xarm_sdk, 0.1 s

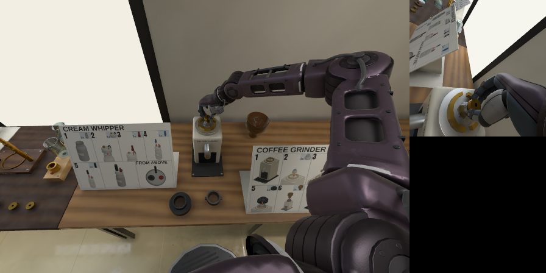R 557 -216 263, 0 0 -100, 85 52 0, 15, tips 12 25 104, 20 52 105, 5 53 105, -8 34 49, -18 34 44. Base. Head -22 51. Camera 120 -31 731, 58 -23 -78, -37 -93 0
arm.set_servo_cartesian([557.0, -215.6, 263.3, -179.9, 0.1, 121.3])
arm.set_gripper_position(160)
arm.move_thumb(12.5, 25.0, 103.8)
arm.move_index(19.9, 52.3, 104.9)
arm.move_middle(4.8, 53.3, 104.7)
arm.move_ring(-8.4, 34.4, 49.0)
arm.move_little(-17.9, 33.6, 43.9)
base.move(0.0, 0.0, 0.0)
head.move(-21.8, 51.2)

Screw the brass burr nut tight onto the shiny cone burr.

arm.set_servo_cartesian([557.3, -215.4, 263.8, -179.8, 0.0, 104.1])
arm.set_gripper_position(8)
arm.move_thumb(14.7, 47.1, 94.9)
arm.move_index(18.3, 41.9, 101.5)
arm.move_middle(4.4, 42.2, 99.8)
arm.move_ring(-8.4, 35.3, 47.6)
arm.move_little(-17.7, 34.0, 43.3)
base.move(-0.1, -0.2, 0.0)
